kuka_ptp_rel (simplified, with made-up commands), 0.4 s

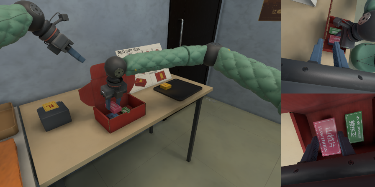R joints 99 25 -92 103 -97 86 -104, 779 41 92, 26 1 -97, 3 -100 0, 44. L joints 113 43 -94 86 134 -72 -45, 848 131 322, 1 -65 -76, -100 -2 0, 23. Torso joints 448. Base. Camera 197 340 485, 69 -56 -46, -64 -77 -2

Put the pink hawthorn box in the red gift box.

R: PTP_REL {A1 -2.18, A2 -0.09, A3 -1.39, A4 0.28, A5 -2.40, A6 -1.58, A7 0.71}
R: GRIP(58.6)
L: PTP_REL {A1 0.03, A2 0.06, A3 0.01, A4 0.09, A5 -0.01, A6 0.02, A7 0.03}
